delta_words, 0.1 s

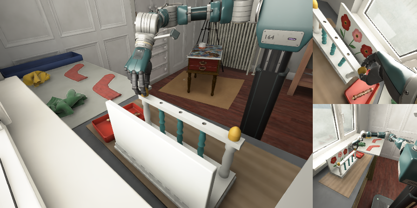R -58 276 519, 0 100 0, -37 0 -93, 19, tips 15 30 124, 24 65 125, 6 64 124, -10 43 56, -22 42 51. Base. Camera 484, -3 55 84, 100 5 0

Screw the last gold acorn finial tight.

R left 1 near 1 cw 24 tipleft 1 close 15t502524491i498487496m500488495r500500500l500500500 B500500500
